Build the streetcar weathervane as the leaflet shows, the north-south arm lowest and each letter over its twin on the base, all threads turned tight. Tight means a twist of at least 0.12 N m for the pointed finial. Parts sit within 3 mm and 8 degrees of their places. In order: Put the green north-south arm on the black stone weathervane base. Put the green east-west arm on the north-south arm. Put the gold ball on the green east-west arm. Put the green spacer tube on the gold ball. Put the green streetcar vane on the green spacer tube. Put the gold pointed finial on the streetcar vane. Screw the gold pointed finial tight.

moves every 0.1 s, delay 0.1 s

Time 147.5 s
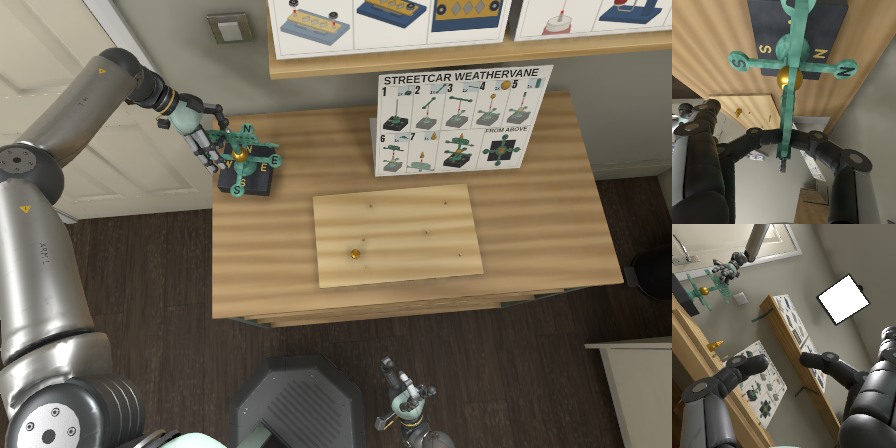C573 R529751241471438572545424453032t500474629i523602629m500524631r477603629e541709162 L429722375558580489513504599003t500513629i523422646m500492631r477414642e385631308

L483481501t500505499i500497498m500495499r500497499
L478475501500499500500t500509500i500487493m500489499r500491494
L480470495500493500500t500511501i500486492m500487500r500489492
L487469486499487501500t500512502i500486492m500487500r500490492
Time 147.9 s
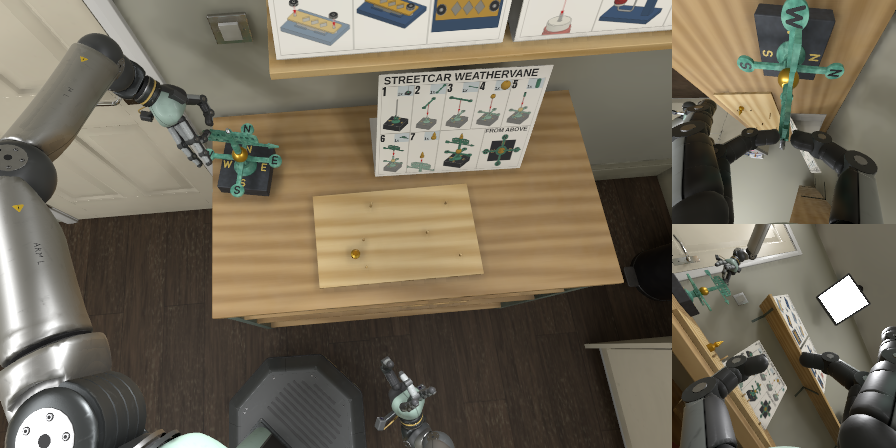C573 R529751241471438572545424453032t500474629i523602629m500524631r477603629e541709162 L422715376559580489513504599010t500516628i523419644m500488630r477410639e385628308

L500475476499485502500t500511501i500488491m500490501
L514482469499485502500t500507500i500490492r500495496
L526488464499483502500t500503499i500495496r500496497
L534493462498482501500t500501500i500497498r500496497
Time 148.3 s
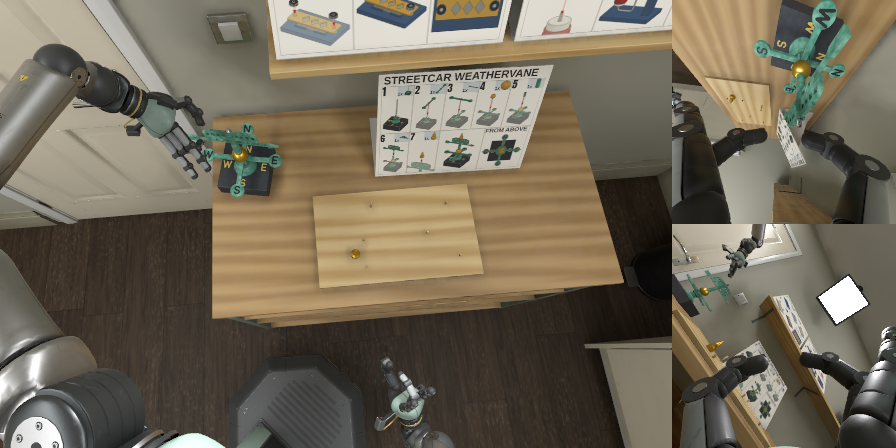C573 R529751241471438572544424453032t500474629i523602629m500524631r477603629e541709162 L421705368558582501491505599035t500528629i523404635m500475631r477404635e363628293

L542500460498479501500i500496496r500496497
L547507460498477501500i500496496r500496496
L550515462497475501500
L550522467497473501500
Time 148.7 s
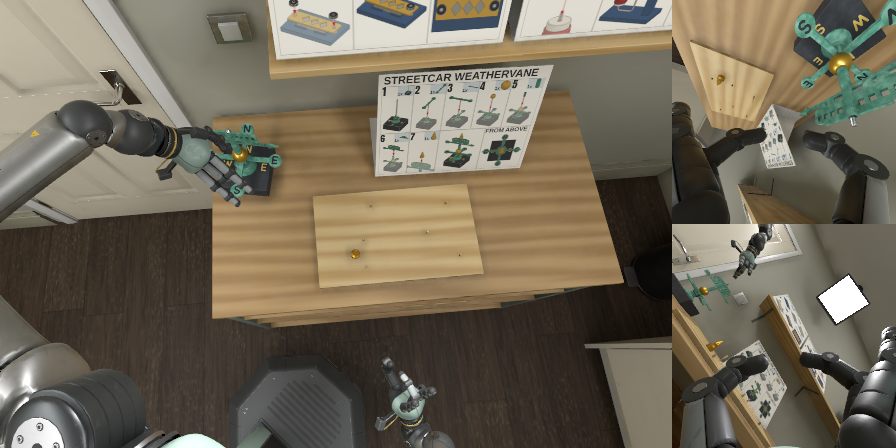C573 R529751241471438572545424453032t500474629i523602629m500524631r477603629e541709163 L440706350551584519456506590037t500529629i523399631m500474631r477400631e353633281

L550527472497474500500
L549531474498475500500
L548533473498477500500
L547533472498480500500e559494548
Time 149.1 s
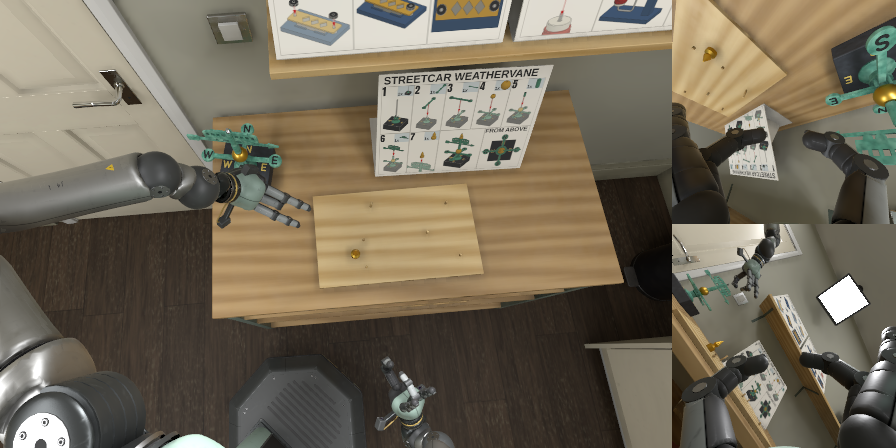C573 R529751241471438573545424453032t500474629i523602629m500524631r477603629e541709163 L461719339539585535425508566037t500529629i523398629m500474631r477398629e362630292

L546532470499482500500e571497546
L546529469500484500500
L544529466499486500500
L543529466500488500500
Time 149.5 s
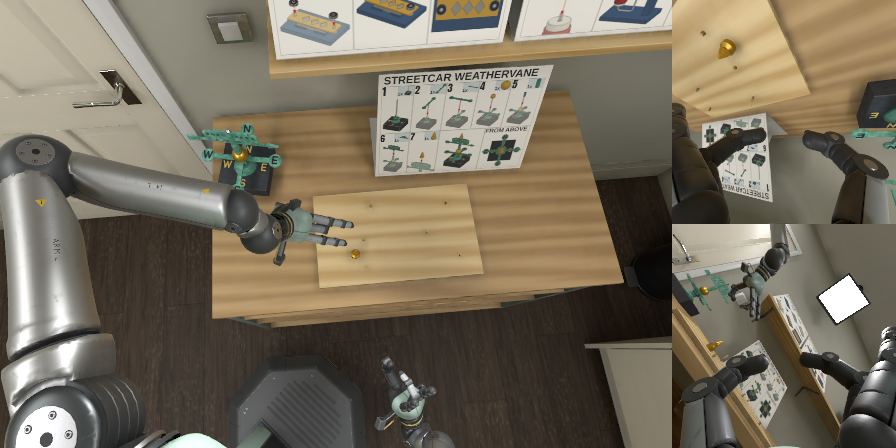C573 R529751241471438573545424453032t500474629i523602629m500524631r477603629e540709163 L482733326530585544411508545037t500529629i523398629m500474631r477398629e392629311

L543530465500488500500e588525510
L543531466500488500500e587530499
L538530472500489500500e573532490
L530529479500490500500e556531485
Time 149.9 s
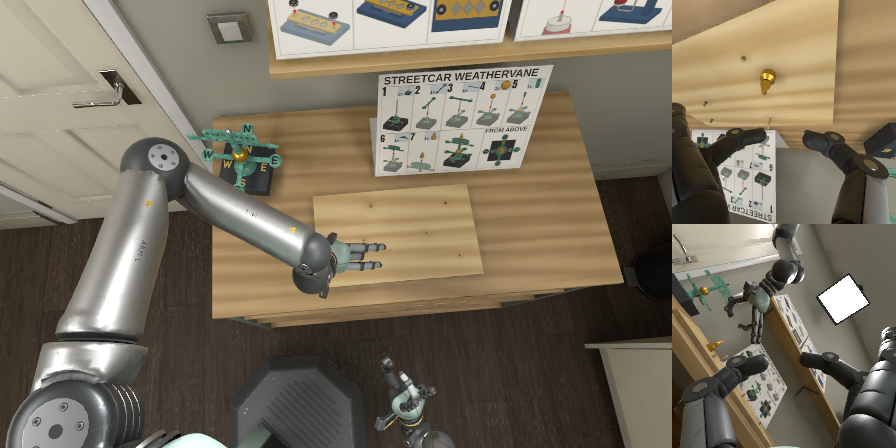C573 R529751241471438573545424453032t500474629i523602629m500524631r477603629e541709162 L501746312522585548405509528037t500529629i523398629m500474631r477398629e428640315

L518525489500491500500e536524487
L509520497500493500500
L503511500500496500500
hold
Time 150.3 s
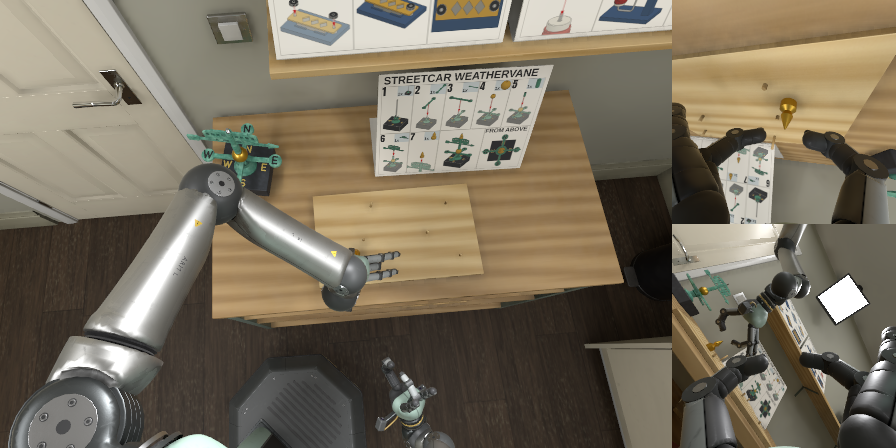C573 R530751240471438572545424453032t500474629i523602629m500524631r477603629e541709162 L508757308516585551402509517037t500529629i523398629m500474631r477398629e446651310

hold
L499499500
hold
L500505503
L502513507
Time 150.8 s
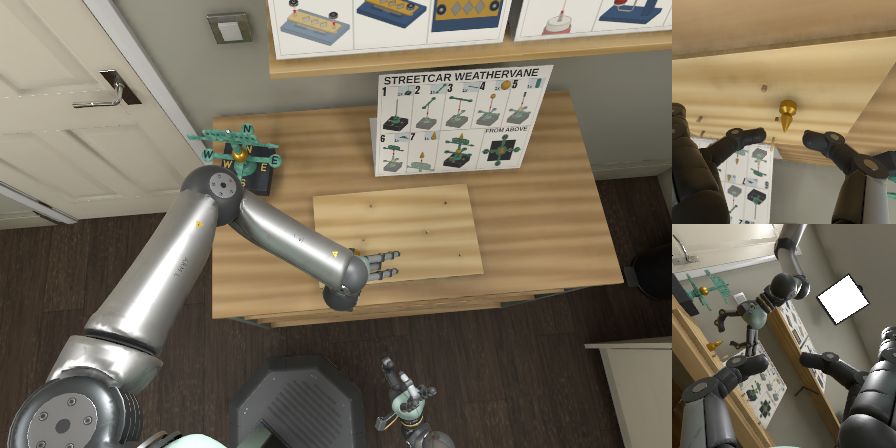C573 R530751241471438572545424453032t500474629i523602629m500524631r477603629e541709162 L508757309516585551402509516037t500529629i523398629m500474631r477398629e446652310

L502519508500500499500
L502522509
L501518508
L500513505e505502498
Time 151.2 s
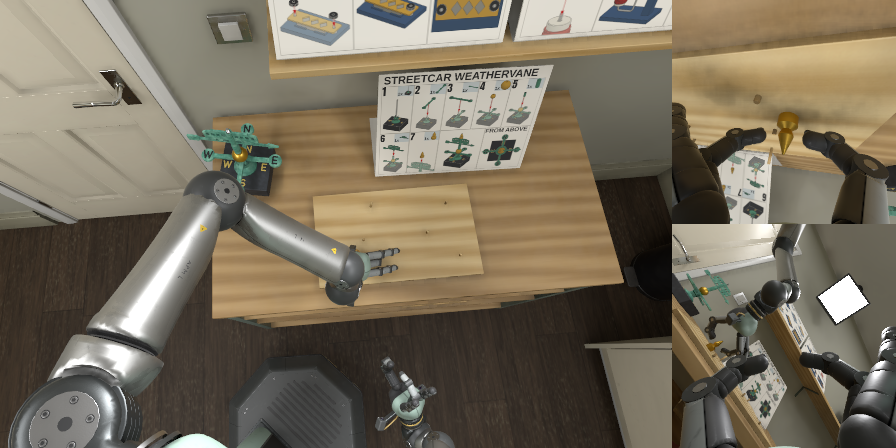C573 R530751241471438572545424453032t500474629i523602629m500524631r477603629e541709163 L509766313516585551402509516037t500529629i523398629m500474631r477398629e446655309

L500507502e503501499
Le502501499
hold
hold
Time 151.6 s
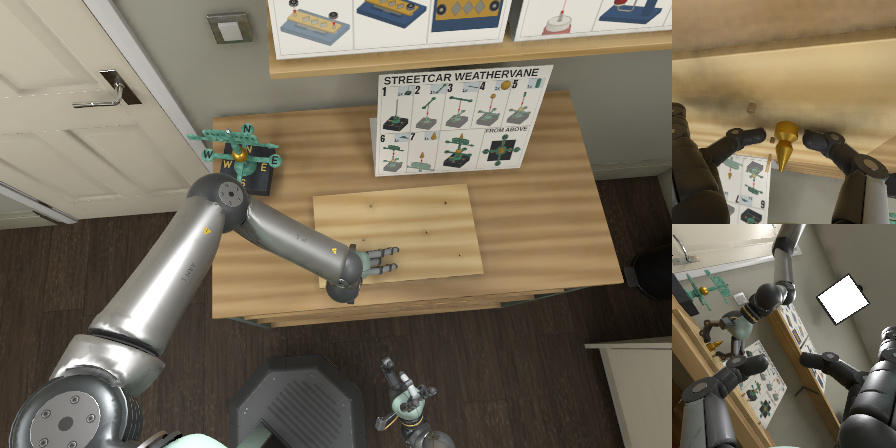C573 R530751241471438572545424453032t500474629i523602629m500524631r477603629e541709162 L509769314516585551402509516037t500529629i523398629m500474631r477398629e447656308

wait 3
L499499500
hold
hold
L499500499t500499500m500501500
Lt500495500m500505500
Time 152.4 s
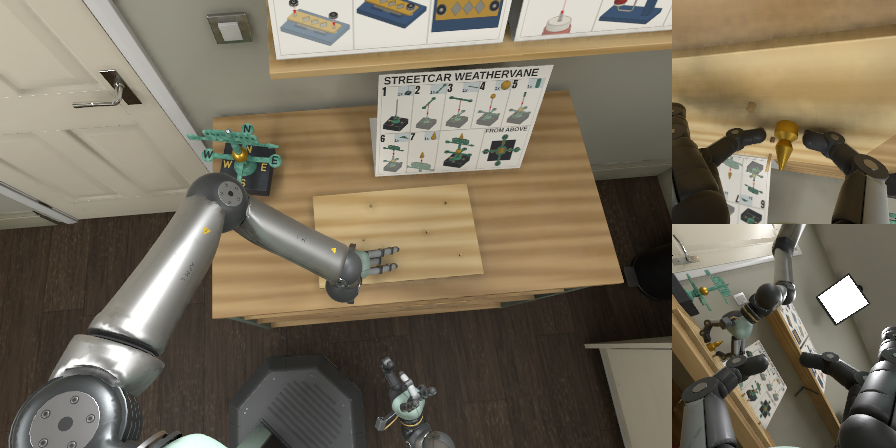C573 R530751241471438572545424453032t500474629i523602629m500524631r477603629e541709162 L509769314516585551402509516037t500529629i523398629m500474631r477398629e447656308

hold
Lt500495500m500505500
Lm500505500
Lt500497500m500505500
